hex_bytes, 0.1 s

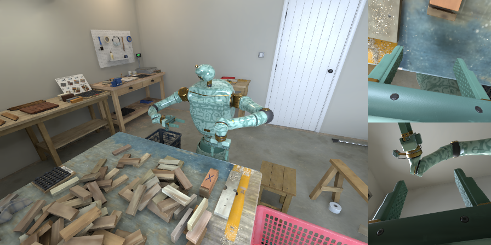R -50 526 1056, 87 0 -49, 49 0 87, 72. L 192 647 838, -1 100 0, -88 0 47, 77. Base. Camera 1511, -2 44 90, 100 4 0

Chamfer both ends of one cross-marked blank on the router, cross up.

8008008008008008005878008008008008008004DE81C800800
